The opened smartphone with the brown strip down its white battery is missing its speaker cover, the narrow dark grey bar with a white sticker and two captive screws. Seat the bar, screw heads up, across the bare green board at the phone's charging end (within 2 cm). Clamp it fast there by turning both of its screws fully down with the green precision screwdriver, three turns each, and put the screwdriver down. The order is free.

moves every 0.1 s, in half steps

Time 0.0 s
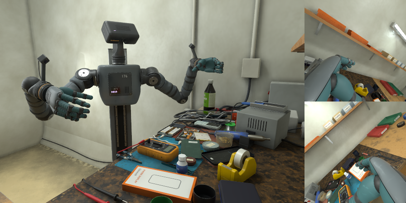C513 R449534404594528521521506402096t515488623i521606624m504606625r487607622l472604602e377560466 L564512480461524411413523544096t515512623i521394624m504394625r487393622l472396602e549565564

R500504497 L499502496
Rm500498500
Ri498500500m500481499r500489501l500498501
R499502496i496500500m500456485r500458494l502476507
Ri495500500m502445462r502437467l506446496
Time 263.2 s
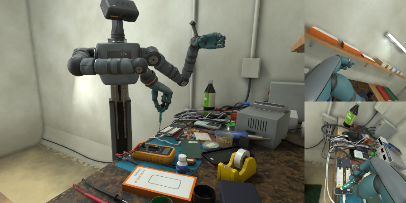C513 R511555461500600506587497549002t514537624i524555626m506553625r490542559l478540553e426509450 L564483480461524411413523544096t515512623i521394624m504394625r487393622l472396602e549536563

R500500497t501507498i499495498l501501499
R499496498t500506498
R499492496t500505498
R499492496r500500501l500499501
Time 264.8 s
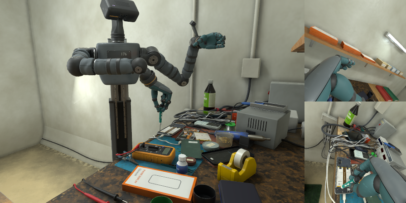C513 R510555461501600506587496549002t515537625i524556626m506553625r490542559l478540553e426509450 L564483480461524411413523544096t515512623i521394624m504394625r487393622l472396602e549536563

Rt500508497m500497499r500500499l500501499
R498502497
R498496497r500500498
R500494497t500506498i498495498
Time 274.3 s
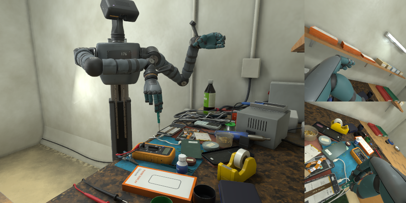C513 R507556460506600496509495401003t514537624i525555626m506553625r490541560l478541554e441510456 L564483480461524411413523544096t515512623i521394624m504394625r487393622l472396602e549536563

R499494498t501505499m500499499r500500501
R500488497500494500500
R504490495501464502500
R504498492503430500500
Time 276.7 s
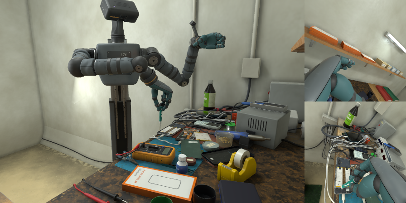C513 R510554460500600507587496549003t514537624i525555626m506553625r490542560l478541555e426510450 L564483480461524411413523544096t515512623i521394624m504394625r487393622l472396602e550536563

R498512494
R499510496
hold
R499506496
hold
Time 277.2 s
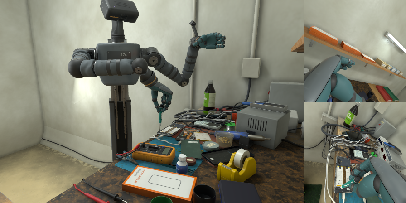C513 R510556460500600507587496549002t514537624i525555626m506553625r490542560l478541555e426511450 L564483480461524411413523544096t515512623i521394624m504394625r487393622l472396602e550536563

Rm500498500
R499504498t501506498r500500499l501500499
R499498498
R499496496
R499494496t500504499m500499499
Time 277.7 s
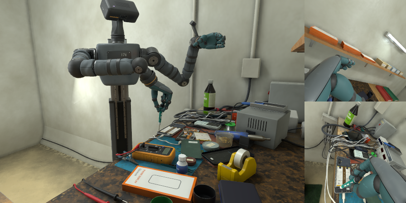C513 R510555460500600507587496549002t515537624i525555626m506553625r490542559l479541554e426511450 L564483480461524411413523544096t515512623i521394624m504394625r487393622l472396602e550536563

R500494497
Rr500500501l500500501
hold
hold
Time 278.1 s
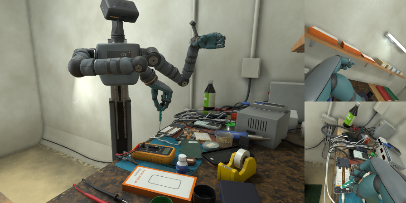C513 R510554460500600507587496549003t514537624i525555626m506553625r490541560l479541555e426510450 L564483480461524411413523544096t515512623i521394624m504394625r487393622l472396602e550536563

R498506497
R496510498
R498512497
R499512496
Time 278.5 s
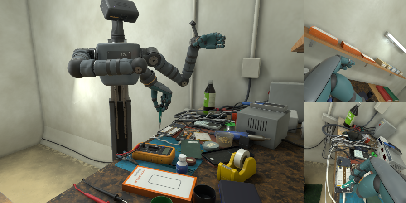C513 R510555460500600507587496549003t514537624i525555626m506553625r490542560l478541555e426511450 L564483480461524411413523544096t515512623i521394624m504394625r487393622l472396602e550536563

hold
hold
R498506497500528500500t501506499e474480492
R498506497500554500500t501506498
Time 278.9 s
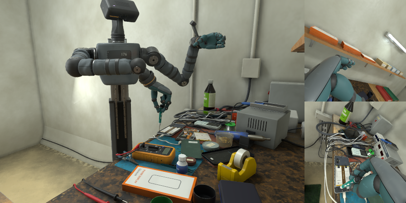C513 R510556460501600507593497536002t514537624i525555626m506553625r490542560l478541555e424510450 L564483480461524411413523544096t515512623i521394624m504394625r487393622l472396602e549536563

R495504496500564500500m500498500r500500499l500500499
R495506496500566500500
R495504496500566500500m500497499
R495504496501566502500
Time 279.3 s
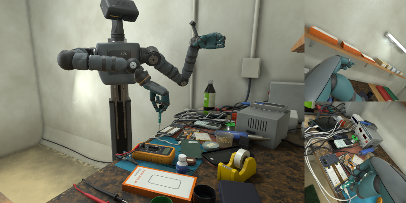C513 R509556460504600505599497489002t514537624i525555626m506553625r490541559l478541554e418503448 L564483480461524411413523544096t515512623i521394624m504394625r487393622l472396602e549536563

R495504496501566502500
R495504496502566499500
R495504496500568497500
R496504498500568500500
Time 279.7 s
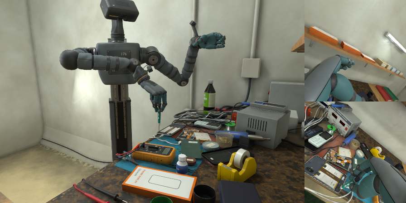C513 R508556459507600502582496442002t515537624i525555626m506553625r490541559l478541554e420502448 L564483480461524411413523544096t515512623i521394624m504394625r487393622l472396602e549536563

R496504498500568500500
R497504500501566502500
R496504501501566502500
R496504501500566500500
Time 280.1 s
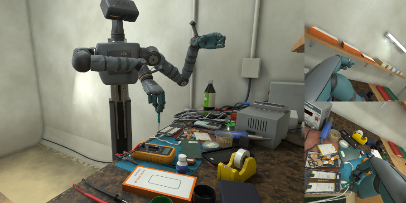C513 R507556460507600499544496410002t515537624i525555626m506553625r490541559l478541554e430505451 L564483480461524411413523544096t515512623i521394624m504394625r487393622l472396602e549536563

R496504501500566500500
R496504501501562502500
R498504501501538502500
R499504498500514500500
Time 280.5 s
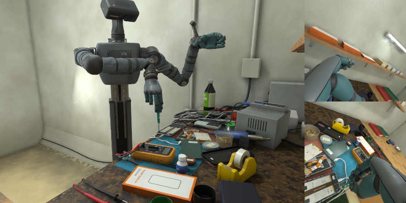C513 R507556460506600497510496401002t515537624i525555626m506553625r490541559l478541554e441508455 L564483480461524411413523544096t515512623i521394624m504394625r487393622l472396602e549536563

R498504497
Rt501505499m500499499
R499502498
R500496497r500500501l501500501
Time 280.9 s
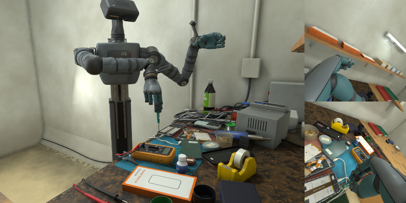C513 R507556460506600497509496401003t515537624i525555626m506553625r490541559l478541554e441508455 L564483480461524411413523544096t515512623i521394624m504394625r487393622l472396602e549536563

R500488497500494500500
R501490494500462500500
R501496492500430500500
R501502492500416500500
